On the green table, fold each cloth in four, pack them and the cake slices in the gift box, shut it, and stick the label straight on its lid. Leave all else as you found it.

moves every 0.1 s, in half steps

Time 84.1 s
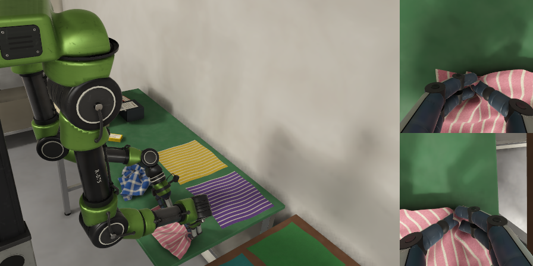C531 R517760491517598512560500420000t500481643i512493643m488494642e453677421 L488759526517598512559500419000t500517643i512507643m488506643e390677509

hold
hold
hold
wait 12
R499502501495500507500 L500502503495500507500
R500506503491500514500 L501506504491498514500
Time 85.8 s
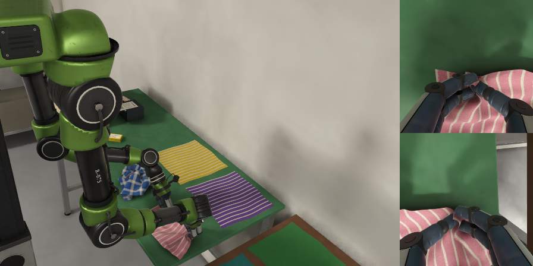C531 R517760491516598512560500420000t500481643i512493643m488494642e453677421 L488760526516598512559500419000t500517643i512507643m488506643e391677509

R501510504488500516500 L503510506486498518500
R503510506486500518500 L504512507485498519500
R503510506485500519500 L501510507485500519500
R501508504486500518500 L500510506488500519500
R499504501490500512500
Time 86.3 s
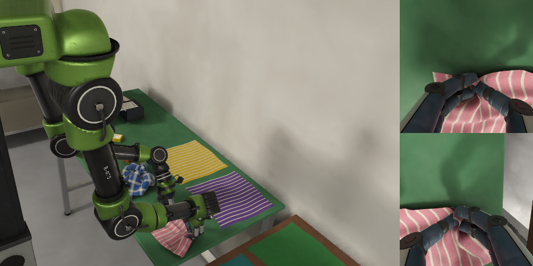C531 R517762492503600502560500420000t500481643i512493643m488494642e462676428 L489762527503600502560500420000t500517643i512507643m488506643e400676513

L499502501495500507500
R499500499
hold
hold
hold
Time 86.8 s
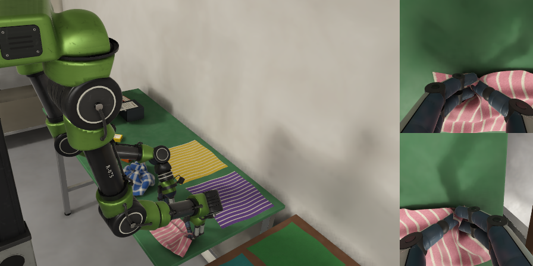C531 R517762492500600500560500420000t500481643i512493643m488494642e463676429 L489762527500600500560500420000t500517643i512507643m488506643e403675514

Rt500519492i500491494m500492495 Lt500480491i500510493m500510493
Rt500507498i500509501m500510502 Lt500493498i500491501m500492501
Rt500492502i500528504m500526504 Lt500509502i500474503m500477503
Rt500486503i500534504m500531504 Lt500516503i500470504m500465504
Rt500484503i500527502m500526503 Lt500519503i500474502m500469502
Rt500491501i500518500m500521501 Lt500510501i500481501m500481501
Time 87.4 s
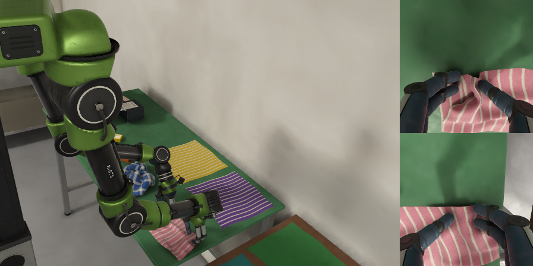C531 R517762492500600500560500420034t500471645i512522647m488521646e463676429 L489763527500600500560500420034t500529645i512480647m488477646e403675514

Rt500497500i500511500m500515500
Ri500505500m500512500 Li500494500
Rm500508500 Lt500499500i500498500
hold
Rt500503500i500498500m500498500 L500500500
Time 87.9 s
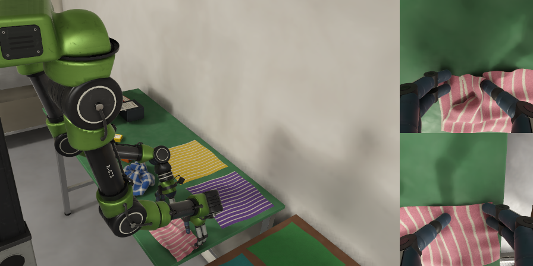C531 R517763492500600500560500420049t500468645i512531646m488537646e463676429 L489763527500600500560500420046t500532645i512469647m488469647e403675514

Rt500507498i500494499m500492499
Rt500512497i500491498m500488499
Rt500512497i500491498m500489498 L497502500
Rt500494502i500504501m500500501
R497500500 L497500500
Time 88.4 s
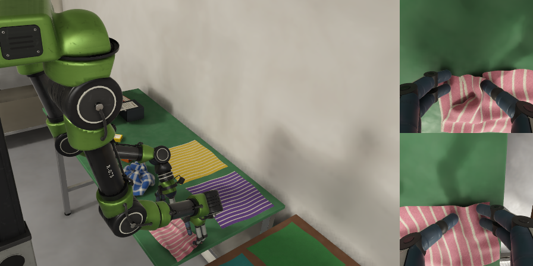C531 R517763492500600500560500420029t500479643i512523645m488526645e463676429 L489763527500600500560500420046t500532645i512469647m488469646e403675514

hold
R499502499t500495501
R499502499t500497500i500502500m500503500
Rt500497500
R499500499t500496500m500503501
Rm500503501
Rm500503501
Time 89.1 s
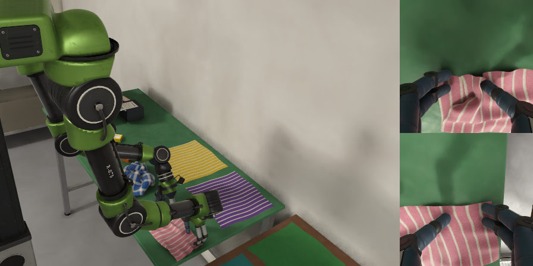C531 R517763492500600500560500420047t500467645i512531646m488530646e464676429 L489763527500600500560500420046t500532645i512469647m488469646e403675514

Rm500503501
R497500500
Rm500503501
Rt500501500
R499500499
Rt500502500 L499502499m500500501
L499500499
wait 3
Rm500502500 Lm500499500
hold
hold
R499484499503500500500t500495500i500505500m500507500 L497488500501500499500t500502500i500498500m500497500
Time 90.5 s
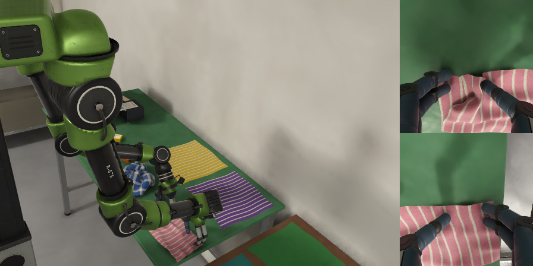C531 R517762492500600500560500420047t500468645i512531646m488532647e463676429 L489763527499600500560500420046t500532645i512469647m488469647e403675514

R497468500503500497500m500508500 L496472501503500494500
R496448498506500495500t500496500m500505500 L493448504506500492500
R492436500507500493500m500500499 L487430506508500488500m500499500
R484430504507500493500m500498500 L475424514509500486500
R474434507505500493500m500498500 L465426524511500485500
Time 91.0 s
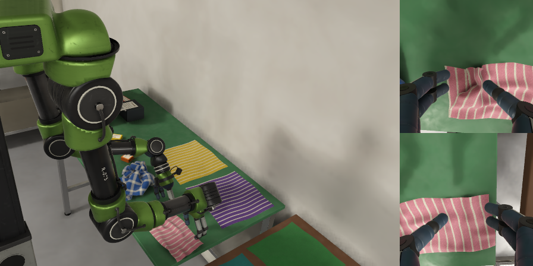C531 R516752492503600504560501420056t500463645i512535646m488537646e458677425 L487752529506600504560500420050t500534645i512468646m488467647e394677511

R467442511503500494500 L457432533511500485500
R464450514503500494500 L454436539510500488500
R463460515504500496500 L453438540510500488500
R461468514504500496500 L451438542510500488500
R460476515504500496500 L449440539509500489500
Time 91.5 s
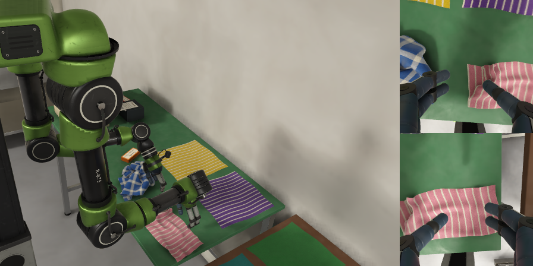C531 R509742496508599506560501420055t500463645i512535646m488536646e452677420 L477737538517598512560499420050t500534645i512468646m488467647e382677506

R458482514 L449440539509500489500
R457486515503500497500 L449440539509500489500
R455488516 L447442540509500489500
R454492518503500497500 L446444541508500490500
R455494516 L447446540508500490500
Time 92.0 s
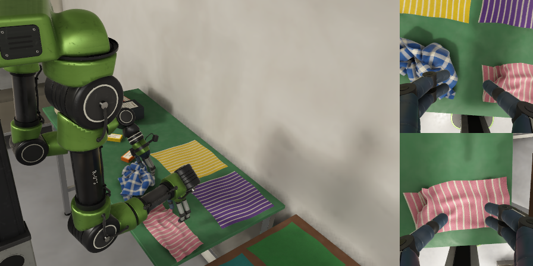C531 R500739499510599508560501420055t500463645i512535646m488536646e448677417 L467726546524596517560499420050t500534645i512468646m488467647e374677500

R461496514 L453456535507500493500
R468496510501500499500 L463466525506500495500
R481498506 L477480513
L490488507
L496496501
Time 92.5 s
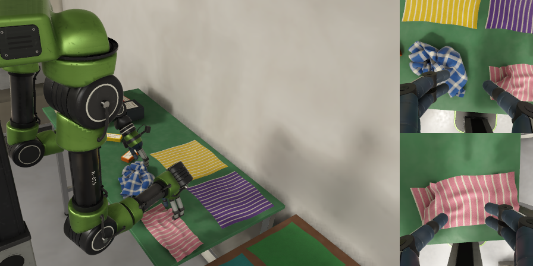C531 R495739501511599509560501420055t500463645i512535646m488536646e446677415 L461719551528594520559499420050t500534645i512468646m488467647e371676496

hold
hold
R496510501499500501500t500502500i500498500m500497500
R491522502497500503500t500505500i500497500m500496500
R490540507494500505500t500502500i500498500m500498500
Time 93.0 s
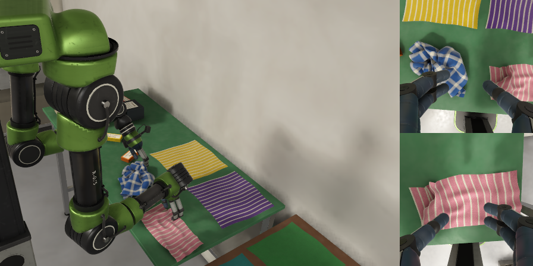C531 R494741502510599508560500420050t500466645i512534646m488533647e447677415 L461719551528594520560500420050t500534645i512468646m488467647e371676496

R487552509492498510500t500506499i500495500m500495500
R488560511490498512500t500499500i500499500m500500501
R490564509490498512500m500501500
R493566507491498511500m500502500
R494564503i500501500
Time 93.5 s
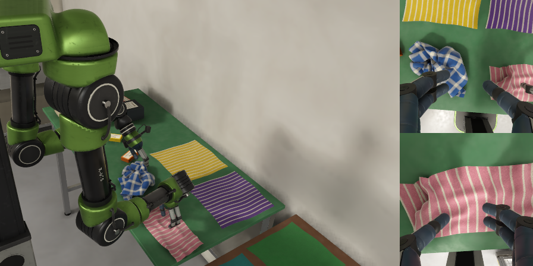C531 R492753504502600501561500420049t500466645i512532646m488533647e451677422 L461719551528594520560500420050t500534645i512468646m488467647e371676496

R496554498
R497542497
R500524497500500500500
hold
R500502500
